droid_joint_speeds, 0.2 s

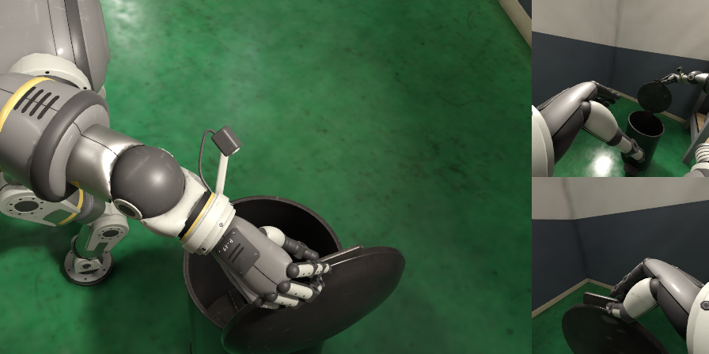R joints 6 8 49 112 39 -18 49, 442 -568 617, 76 -1 -64, 18 -96 23, 8, tips 15 20 104, 19 40 105, 3 41 104, -10 40 101, -23 43 92. L joints 13 41 -12 140 83 -44 -11, 406 46 679, -35 -73 -58, -81 55 -21, 81, tips 13 10 103, 18 -89 104, 3 -89 105, -11 -90 102, -24 -88 86. Torso joints 33. Camera 272 -863 1236, 19 55 -81, 97 -25 5

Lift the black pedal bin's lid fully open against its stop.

[-0.06, 0.00, 0.10, 0.22, -0.11, -0.19, 0.20, 0.61, -0.008, -0.036, 0.000, 0.000, 0.062, 0.000, 0.000, 0.065, 0.003, 0.000, 0.064, 0.004, 0.001, 0.063, 0.000, 0.00, 0.00, 0.00, 0.00, 0.00, 0.00, 0.00, 0.00, 0.000, 0.000, 0.000, 0.000, 0.000, 0.000, 0.000, 0.000, 0.000, 0.000, 0.000, 0.000, 0.000, 0.000, 0.000, -0.001]
